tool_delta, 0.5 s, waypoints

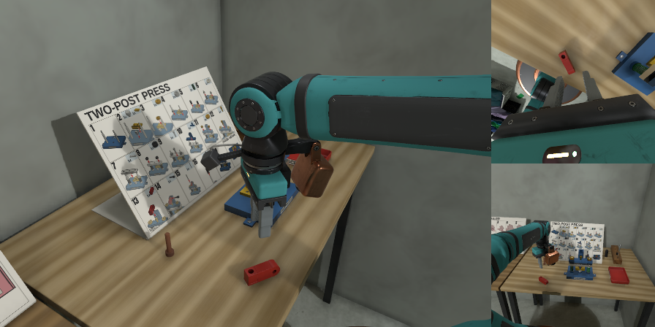R 32 407 481, 0 100 0, -26 0 97, 36. Camera 530, 1 51 86, 100 -1 0

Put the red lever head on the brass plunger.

R509482599500501477500
